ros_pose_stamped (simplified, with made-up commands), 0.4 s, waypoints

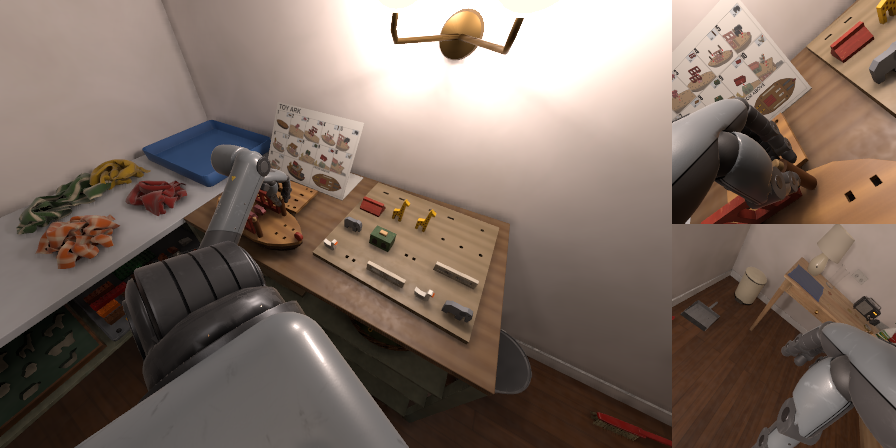R 421 -437 341, 0 0 -100, 36 -93 0, 96, tips 17 -13 122, 29 106 123, 6 107 125, -18 107 121. L 320 624 132, 2 3 -100, -95 -31 -3, 9, tips 17 -33 123, 25 -58 125, 6 -59 124, -14 -42 57. Base. Head 52 46. Camera 100 63 613, 43 55 -72, 78 -62 0
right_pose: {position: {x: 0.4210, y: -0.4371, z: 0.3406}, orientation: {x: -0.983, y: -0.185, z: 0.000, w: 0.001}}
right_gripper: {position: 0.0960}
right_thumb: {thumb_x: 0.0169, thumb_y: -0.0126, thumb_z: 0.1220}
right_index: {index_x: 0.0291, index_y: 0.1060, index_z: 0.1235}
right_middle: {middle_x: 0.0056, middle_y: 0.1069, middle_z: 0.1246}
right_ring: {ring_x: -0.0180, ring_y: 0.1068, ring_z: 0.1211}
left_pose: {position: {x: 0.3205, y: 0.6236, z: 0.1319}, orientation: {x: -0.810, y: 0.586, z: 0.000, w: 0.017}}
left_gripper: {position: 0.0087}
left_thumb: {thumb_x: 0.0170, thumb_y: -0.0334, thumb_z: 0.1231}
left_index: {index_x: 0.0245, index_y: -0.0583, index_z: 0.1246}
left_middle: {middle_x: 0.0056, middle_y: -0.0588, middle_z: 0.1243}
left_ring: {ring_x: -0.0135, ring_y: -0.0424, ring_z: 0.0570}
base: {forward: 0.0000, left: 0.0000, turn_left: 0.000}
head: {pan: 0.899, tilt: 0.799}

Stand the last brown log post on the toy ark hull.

right_pose: {position: {x: 0.4212, y: -0.4371, z: 0.3405}, orientation: {x: -0.983, y: -0.186, z: 0.000, w: -0.001}}
left_pose: {position: {x: 0.3207, y: 0.6234, z: 0.1259}, orientation: {x: -0.810, y: 0.586, z: 0.000, w: 0.017}}
left_gripper: {position: 0.0000}
left_thumb: {thumb_x: 0.0183, thumb_y: -0.0454, thumb_z: 0.1195}
left_index: {index_x: 0.0240, index_y: -0.0519, index_z: 0.1225}
left_middle: {middle_x: 0.0056, middle_y: -0.0528, middle_z: 0.1219}
left_ring: {ring_x: -0.0133, ring_y: -0.0417, ring_z: 0.0575}
base: {forward: 0.0000, left: 0.0000, turn_left: -0.001}
head: {pan: 0.893, tilt: 0.801}
